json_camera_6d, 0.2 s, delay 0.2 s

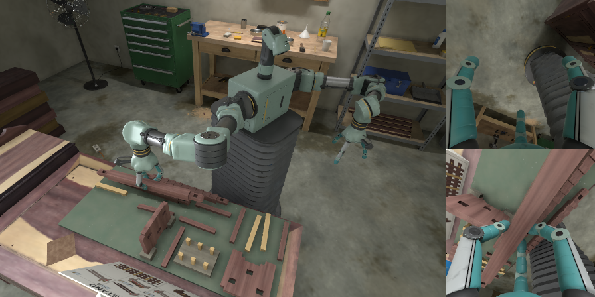R -290 129 960, -4 77 63, 30 -60 74, 30, tips 0 -29 147, 15 11 145, -17 12 145. L 551 18 1108, -3 74 67, -71 46 -53, 142, tips 0 82 147, 71 -41 147, -71 -41 147. Base. Camera 969, 3 -74 -67
{"right": {"position": [-0.290, 0.129, 0.960], "rotation": [-0.954, -0.215, 0.207, 0.297, -0.598, 0.744], "gripper": 0.030, "thumb": [0.000, -0.029, 0.147], "index": [0.015, 0.011, 0.145], "middle": [-0.017, 0.012, 0.145]}, "left": {"position": [0.551, 0.018, 1.108], "rotation": [0.700, 0.492, -0.517, -0.713, 0.456, -0.532], "gripper": 0.142, "thumb": [0.000, 0.082, 0.147], "index": [0.071, -0.041, 0.147], "middle": [-0.071, -0.041, 0.147]}, "base": [0.000, 0.000, 0.000]}

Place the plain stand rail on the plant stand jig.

{"right": {"position": [-0.415, 0.130, 0.951], "rotation": [-0.943, -0.241, 0.229, 0.330, -0.584, 0.742], "gripper": 0.014, "thumb": [0.000, -0.013, 0.141], "index": [0.016, 0.001, 0.143], "middle": [-0.017, 0.002, 0.143]}, "left": {"position": [0.552, 0.018, 1.109], "rotation": [0.701, 0.492, -0.517, -0.713, 0.456, -0.533], "gripper": 0.142, "thumb": [0.000, 0.082, 0.147], "index": [0.071, -0.041, 0.147], "middle": [-0.071, -0.041, 0.147]}, "base": [0.000, 0.000, 0.000]}
